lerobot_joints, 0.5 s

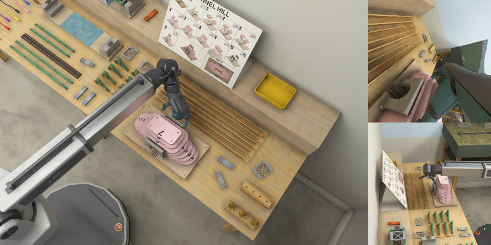R joints 4 89 290 -42 -109 67, 733 -168 134, -50 -1 -87, 2 -100 0, 71, tips 14 -19 118, 16 101 119, 7 33 70, -8 28 65, -16 31 55. Torso joints 693. Base. Camera 376 -523 1386, 27 23 -93, 66 -75 0
{"j1.pos": 4.2, "j2.pos": 88.5, "j3.pos": 289.8, "j4.pos": -42.1, "j5.pos": -108.8, "j6.pos": 67.3, "grip.pos": 76, "thumb_x.pos": 13.6, "thumb_y.pos": -18.9, "thumb_z.pos": 117.9, "index_x.pos": 15.5, "index_y.pos": 100.6, "index_z.pos": 119.0, "middle_x.pos": 6.6, "middle_y.pos": 32.7, "middle_z.pos": 70.0, "ring_x.pos": -8.0, "ring_y.pos": 28.4, "ring_z.pos": 64.9, "little_x.pos": -15.6, "little_y.pos": 31.5, "little_z.pos": 55.4, "t1.pos": 693.3, "forward.pos": 0.0, "left.pos": 0.0, "turn_left.pos": 0.0}

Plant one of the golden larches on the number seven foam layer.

{"j1.pos": 4.2, "j2.pos": 92.5, "j3.pos": 290.4, "j4.pos": -43.0, "j5.pos": -111.7, "j6.pos": 64.5, "grip.pos": 76, "thumb_x.pos": 13.5, "thumb_y.pos": -19.0, "thumb_z.pos": 117.8, "index_x.pos": 15.6, "index_y.pos": 100.4, "index_z.pos": 119.1, "middle_x.pos": 6.5, "middle_y.pos": 32.4, "middle_z.pos": 70.6, "ring_x.pos": -8.9, "ring_y.pos": 28.6, "ring_z.pos": 64.2, "little_x.pos": -14.9, "little_y.pos": 31.5, "little_z.pos": 56.0, "t1.pos": 693.3, "forward.pos": 0.1, "left.pos": 0.2, "turn_left.pos": 0.0}
